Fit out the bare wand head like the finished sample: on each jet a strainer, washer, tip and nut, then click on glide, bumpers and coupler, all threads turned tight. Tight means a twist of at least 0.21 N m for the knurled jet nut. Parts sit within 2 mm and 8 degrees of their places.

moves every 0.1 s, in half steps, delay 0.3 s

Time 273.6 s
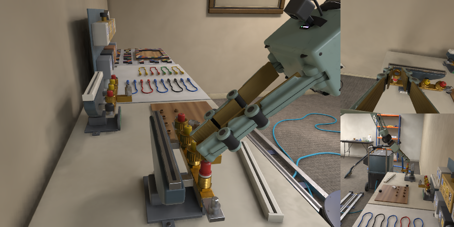C523 R521544333427567489485500599030e638389378

hold
R502502500
R504504501
R504506501
R502508500
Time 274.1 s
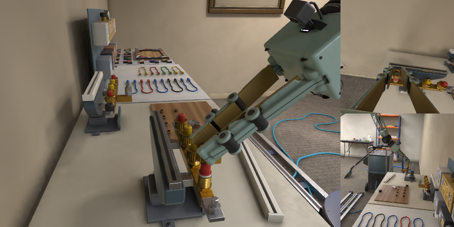C523 R521544332426567489485500599030e638389378

R500512500
R500512498
R500514500
R500518500
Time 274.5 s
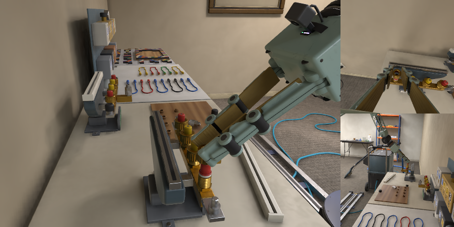C523 R522546333427567489485500599030e637390378

R500524500
R500526500
R500524500
R500520500
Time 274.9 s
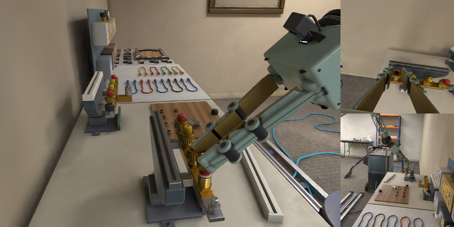C523 R522549332427567489485500599030e636392377

hold
hold
R500504500500500498513
hold
